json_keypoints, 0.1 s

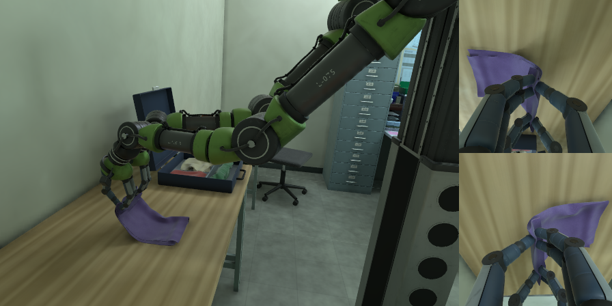R 721 -35 932, 1 8 -100, -100 -1 -1, 0, tips 0 -10 144, 12 7 146, -12 6 146. L 721 58 931, 1 -8 -100, 100 1 1, 0, tips 0 8 144, 12 -9 145, -12 -6 147. Base. Camera 291 768 1356, 14 -94 -31, -99 -16 5
{"right": {"points": [719.4, -44.1, 1051.3, 731.1, -34.9, 931.8, 711.1, -35.1, 931.5], "thumb": [0.0, -10.2, 143.9], "index": [11.5, 7.0, 145.6], "middle": [-11.5, 6.4, 146.2]}, "left": {"points": [719.9, 67.7, 1050.9, 731.3, 58.1, 931.4, 711.3, 57.8, 931.2], "thumb": [0.0, 8.4, 144.1], "index": [11.5, -8.8, 145.3], "middle": [-11.5, -6.4, 147.1]}, "base": [0.0, 0.0, 0.000]}

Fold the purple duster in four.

{"right": {"points": [723.6, -44.3, 1055.1, 735.4, -35.1, 935.6, 715.4, -35.3, 935.3], "thumb": [0.0, 17.2, 127.0], "index": [11.5, -14.4, 134.1], "middle": [-11.5, -16.7, 134.0]}, "left": {"points": [724.0, 67.3, 1055.1, 736.1, 58.1, 935.7, 716.1, 57.8, 935.3], "thumb": [0.0, -19.4, 126.3], "index": [11.5, 12.4, 134.3], "middle": [-11.5, 18.8, 132.2]}, "base": [0.0, -0.2, 0.000]}
